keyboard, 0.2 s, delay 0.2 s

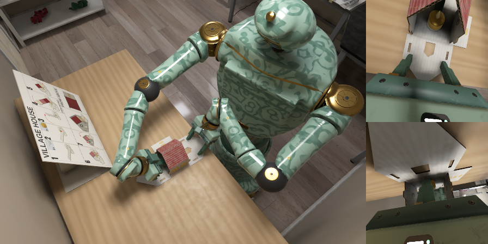R -74 910 367, 60 71 38, -55 1 84, 0. L 45 913 445, -41 87 -27, -55 0 84, 72. Base. Camera 931, 0 85 52, 100 0 0

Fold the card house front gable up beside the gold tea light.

R> a13 r3 s9 k1 j1 L> d1 r6 w1
